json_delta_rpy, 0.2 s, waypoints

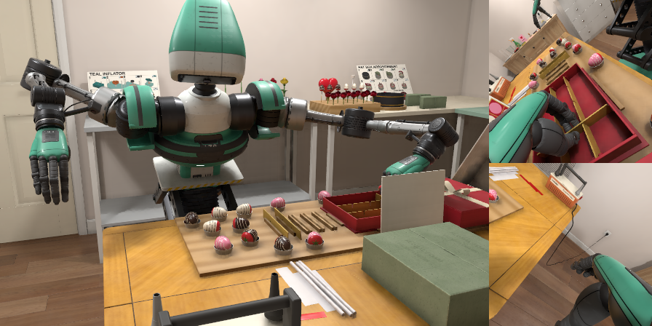R 427 -415 134, 0 0 -100, 100 0 0, 96, tips 15 -12 123, 21 106 124, 4 106 125, -13 107 122, -28 104 102. L 546 392 36, -1 -10 -99, 6 99 -10, 2, tips 15 -38 124, 23 -55 125, 6 -55 125, -10 -43 56, -22 -42 51. Base. Camera 1442 -349 435, -91 33 -25, 34 94 -1

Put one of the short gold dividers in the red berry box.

{"right": {"position": {"x": 0.1, "y": -0.1, "z": 0.0}}, "left": {"position": {"x": -0.4, "y": -2.6, "z": 14.3}, "grip": 0.13, "thumb": {"thumb_x": 0.0, "thumb_y": 5.7, "thumb_z": 0.0}, "index": {"index_x": -0.1, "index_y": -5.6, "index_z": 0.0}, "middle": {"middle_x": 0.0, "middle_y": -6.1, "middle_z": 0.0}, "ring": {"ring_x": -0.3, "ring_y": 0.6, "ring_z": 0.7}, "little": {"little_x": 0.0, "little_y": 1.0, "little_z": 1.0}}, "base": {"forward": 0.1, "left": 0.0, "turn_left": 0.0}}
